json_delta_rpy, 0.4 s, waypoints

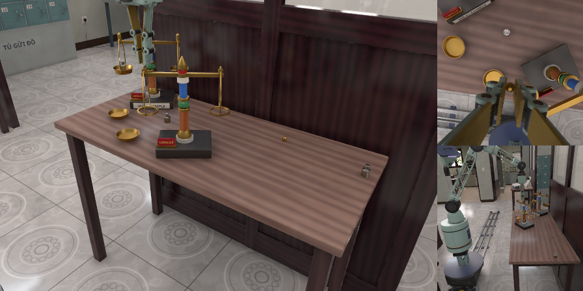R 794 34 1052, 2 0 -100, -15 -99 -1, 13. Base. Camera -106 -638 1365, 79 35 -50, 42 -91 2

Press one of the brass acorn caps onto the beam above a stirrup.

{"arm": {"position": {"x": -61.4, "y": -42.5, "z": 39.4}, "rotation": {"roll": -0.1, "pitch": 0.7, "yaw": 0.0}, "grip": 0.05}, "base": {"forward": -0.1, "left": 0.0, "turn_left": 0.0}}
